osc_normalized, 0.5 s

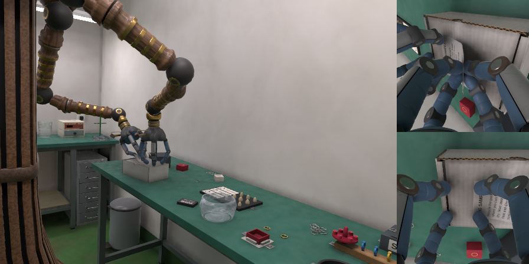R 523 67 918, 4 -4 -100, 43 90 -2, 57, tips 0 -39 179, 38 -1 178, 0 38 178, -38 0 179. L 486 175 930, 27 -65 -71, -82 24 -53, 3, tips 0 12 177, 12 0 177, 1 -11 177, -12 0 178. Base. Camera -51 -1320 1270, 51 85 -12, 86 -51 6

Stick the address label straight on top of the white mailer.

[0.000, 0.000, 0.000, 0.000, 0.000, 0.000, 0.39, 0.000, 0.000, 0.000, 0.007, 0.007, 0.000, -0.002, 0.008, 0.004, 0.000, 0.000, 0.000, -0.006, -0.004, 0.000, 0.000, 0.000, 0.000, 1.00, 0.000, 0.000, 0.000, 0.000, 0.000, 0.000, 0.000, 0.000, 0.000, 0.000, 0.000, 0.000, 0.000, 0.000, 0.000]
